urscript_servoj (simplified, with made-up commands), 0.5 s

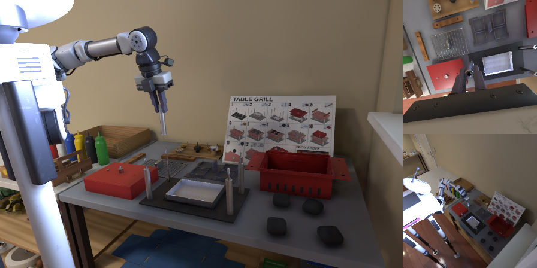R joints -50 112 63 131 70 93 93, 571 -127 280, 24 0 -97, 0 -100 0, 17. Torso joints 623. Base. Camera -128 -604 423, 87 42 -28, 41 -91 -6
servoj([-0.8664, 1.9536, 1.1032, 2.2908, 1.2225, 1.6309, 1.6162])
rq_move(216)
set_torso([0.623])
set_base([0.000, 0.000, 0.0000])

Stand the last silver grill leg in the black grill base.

servoj([-0.8618, 1.9149, 1.2043, 2.3569, 1.3165, 1.5699, 1.5785])
rq_move(255)
